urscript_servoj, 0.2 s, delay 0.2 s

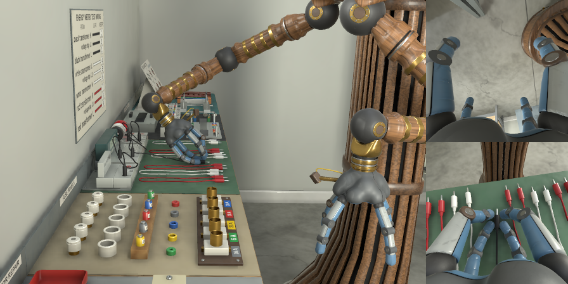R joints 36 64 -104 74 102 -98 6, 536 -164 25, -67 12 -73, 62 62 -48, 24, tips 0 -22 179, 22 0 179, 1 21 179, -21 -1 178. L joints -25 -54 67 130 48 -97 96, 157 598 51, 0 0 -100, 45 -89 0, 195, tips 0 110 179, 110 0 179, 0 -110 179, -110 0 179. Torso joints 458. Base. Camera 550 1700 576, -3 -97 -25, -100 3 3
servoj([0.6317, 1.1224, -1.8158, 1.2979, 1.7805, -1.7021, 0.0991]) # right
rq_move(224) # right
set_thumb([0.000, -0.022, 0.179]) # right
set_index([0.022, 0.000, 0.179]) # right
set_middle([0.001, 0.021, 0.179]) # right
set_ring([-0.021, -0.001, 0.178]) # right
servoj([-0.4376, -0.9380, 1.1626, 2.2612, 0.8456, -1.6969, 1.6811]) # left
rq_move(0) # left
set_thumb([0.000, 0.110, 0.179]) # left
set_index([0.110, 0.000, 0.179]) # left
set_middle([0.000, -0.110, 0.179]) # left
set_ring([-0.110, 0.000, 0.179]) # left
set_torso([0.458])
set_base([0.000, 0.000, 0.0000])

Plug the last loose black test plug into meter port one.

servoj([0.6272, 1.1164, -1.8171, 1.2874, 1.7771, -1.7007, 0.0939]) # right
rq_move(232) # right
set_thumb([0.000, -0.015, 0.179]) # right
set_index([0.012, 0.000, 0.179]) # right
set_middle([0.000, 0.021, 0.179]) # right
set_ring([-0.021, 0.000, 0.179]) # right
set_base([0.000, 0.000, 0.0001])
